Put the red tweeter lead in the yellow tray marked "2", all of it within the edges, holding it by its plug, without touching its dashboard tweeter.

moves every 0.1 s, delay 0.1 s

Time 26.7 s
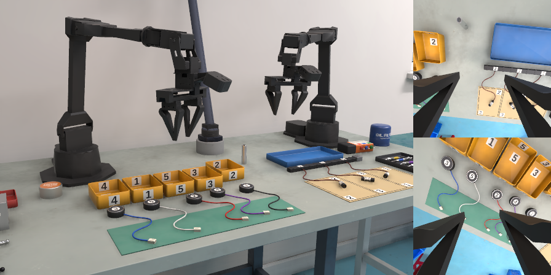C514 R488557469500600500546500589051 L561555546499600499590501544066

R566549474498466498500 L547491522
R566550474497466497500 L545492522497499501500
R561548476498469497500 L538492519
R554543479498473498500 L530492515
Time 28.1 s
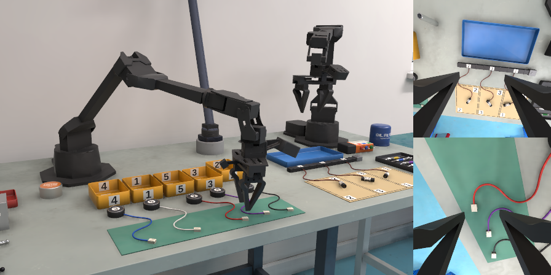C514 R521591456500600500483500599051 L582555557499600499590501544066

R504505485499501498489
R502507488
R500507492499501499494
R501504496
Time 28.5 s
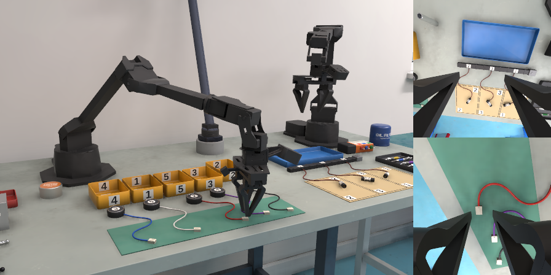C514 R521595454500600500483500599031 L582555557499600499590501544066

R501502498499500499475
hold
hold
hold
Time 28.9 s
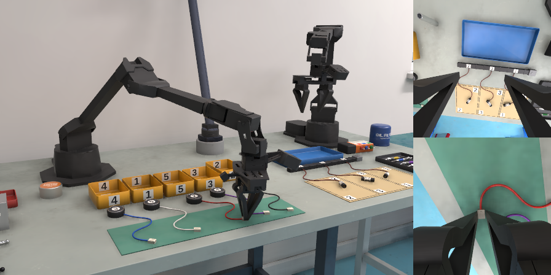C514 R521597453500600500483500599010 L582555557499600499590501544066

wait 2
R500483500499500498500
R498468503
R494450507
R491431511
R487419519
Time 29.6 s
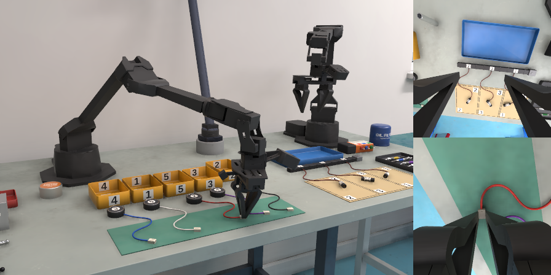C514 R520595454498600501483499599009 L582555557499600499590501544066

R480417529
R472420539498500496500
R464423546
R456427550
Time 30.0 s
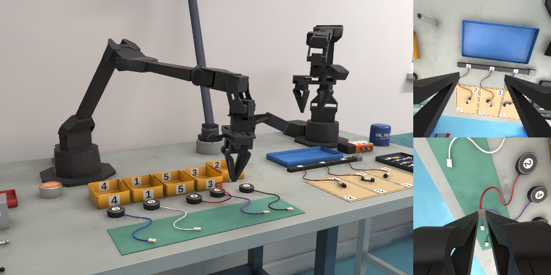C514 R513574461499600500484500599009 L582555557499600499590501544066

R453431550
R456438545
R463445537
R475449525
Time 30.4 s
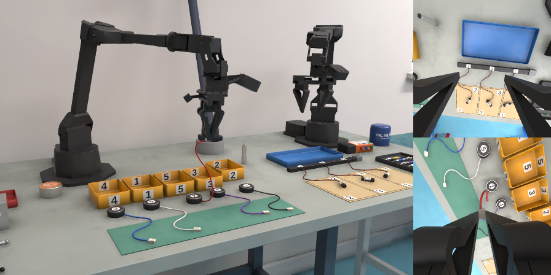C514 R499555476500600500484500599009 L582555557499600499590501544066

R486452515498500497500
R494458508
R499463503498500497500
R501469501499501497500
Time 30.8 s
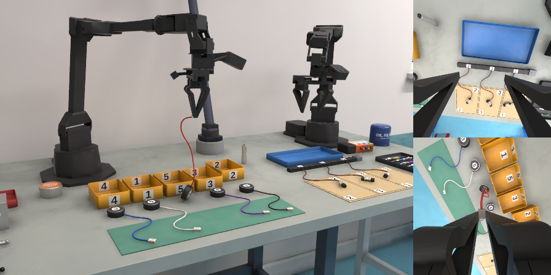C514 R493544482500600500484500599009 L582555557499600499590501544066

R502472501499502498500
R503467503499505499500
R505462507500508499500
R508461514500511499500
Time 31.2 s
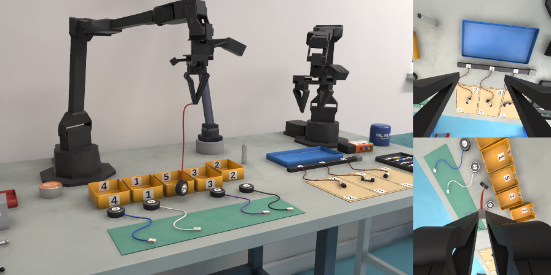C514 R493536482500600500486500599009 L582555557499600499590501544066

R512465520499513498500
R516475527499516498500
R519484533499517498500
R522490540500518498500
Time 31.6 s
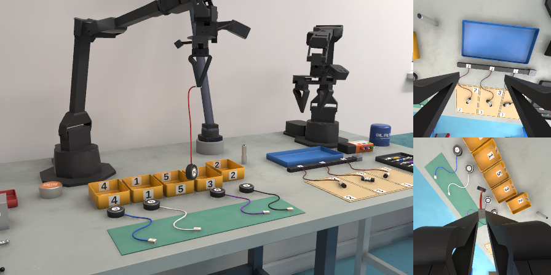C514 R496527487500600500502500600009 L582555557499600499590501544066

R523492546500517498500
R526493552500517498500
R527493556500517498500
R527492556500518498500
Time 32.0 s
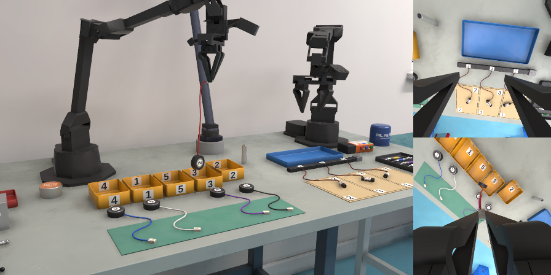C514 R503526501500600500524500597009 L582555557499600499590501544066

R525492552500517498500
R522493545500516498500
R519493538500515498500
R515494531500512498500
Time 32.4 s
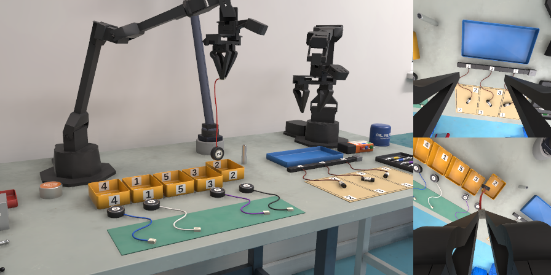C514 R511526518500600500545500590009 L582555557499600499590501544066

R511493524500509498500
R507493517500506498500
R505493511
hold
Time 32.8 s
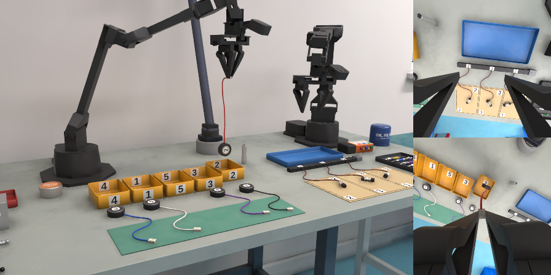C514 R515526526500600500555500583009 L582555557499600499590501544066

hold
hold
hold
hold
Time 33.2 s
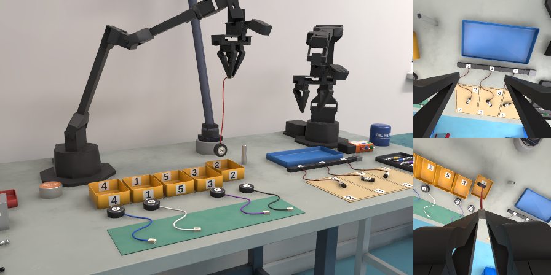C514 R516526528500600500556500583009 L582555557499600499590501544066

hold
hold
hold
hold
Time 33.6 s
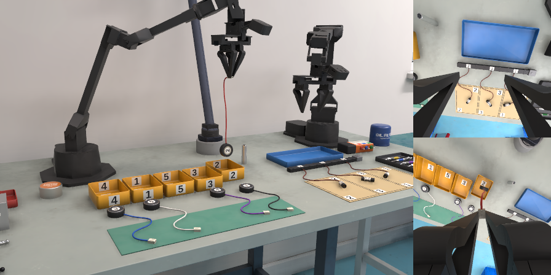C514 R516526528500600500556500583009 L582555557499600499590501544066

hold
R498495502500500497500
R496498503500500496500
R493506506
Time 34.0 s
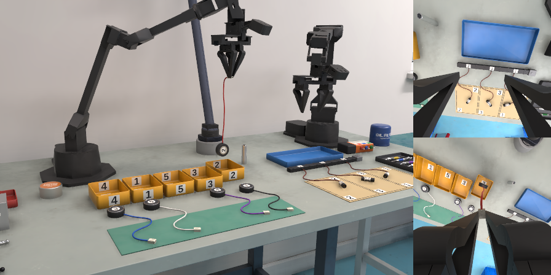C514 R516526528500600500556500583009 L582555557499600499590501544066

R490508509
R487508513
R486506517
R485503518 L501492499
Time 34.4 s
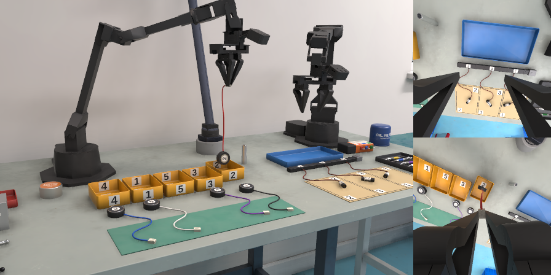C514 R515532529500600500557500582009 L582555557499600499590501544066

R486502515
R491504502
R498506487500500497500
R508506468
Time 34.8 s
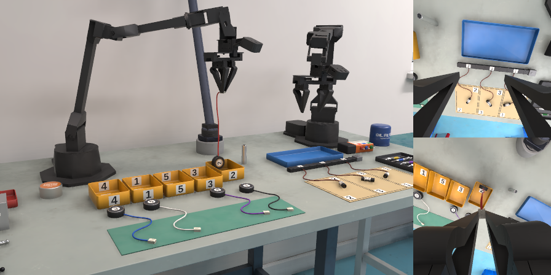C514 R511537534500600500556500583009 L582555557499600499590501544066

R515506452
R520512440
R523515436
R524519437
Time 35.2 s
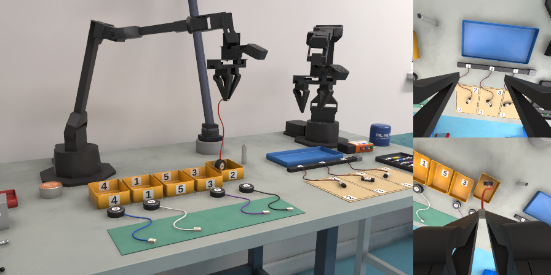C514 R514542522500600500555500583009 L582555557499600499590501544066

R525524440499501497500
R525528445
R524530449
R522530454
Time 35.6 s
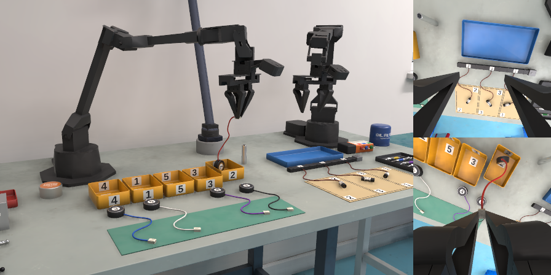C514 R521551503500600500556500583009 L582555557499600499590501544066

R519527462499500497500
R513514480499497497500
R505499501498492496500
R498485526498484496500
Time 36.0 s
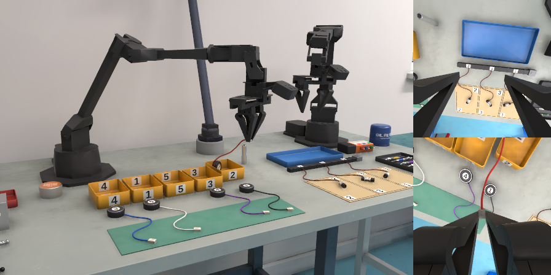C514 R526563490500600500556500583009 L582555557499600499590501544066

R490476547499477497500
R486464563499472496500
R485461570499469496500
R486467569499466496500
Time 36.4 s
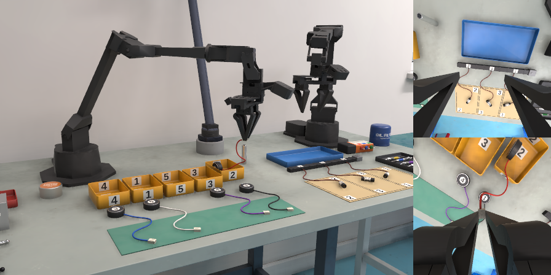C514 R524562501499600500537500593009 L583555557499600499590501544066

R489475563499461496500
R496492553500454497500
R503507543500447498500
R506515536500442499500
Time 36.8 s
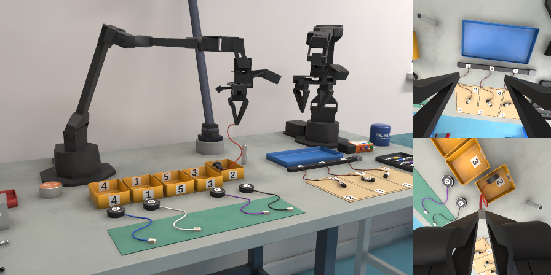C514 R520557522500600500493500600009 L583555557499600499590501544066

R505517533500440498500
R499516532499438498500
R493511531499438496500
R487509528499438496500
